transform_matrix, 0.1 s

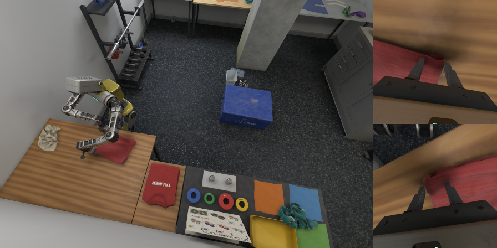R 270 152 862, 19 9 -98, -27 96 4, 50. L 471 209 863, -10 2 -100, 27 -96 -4, 50. Base. Camera 408 1193 2361, -41 -26 -87, -57 82 2
right matrix: -0.945 -0.267 0.191 0.270 -0.255 0.963 0.089 0.152 -0.208 0.035 -0.978 0.862; gripper: 0.050
left matrix: 0.958 0.271 -0.096 0.471 0.274 -0.962 0.016 0.209 -0.088 -0.042 -0.995 0.863; gripper: 0.050
base: 0.000 0.000 0.000

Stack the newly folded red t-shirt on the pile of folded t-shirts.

right matrix: -0.946 -0.267 0.184 0.269 -0.248 0.961 0.119 0.149 -0.209 0.067 -0.976 0.852
left matrix: 0.957 0.270 -0.103 0.471 0.276 -0.960 0.047 0.207 -0.086 -0.073 -0.994 0.851
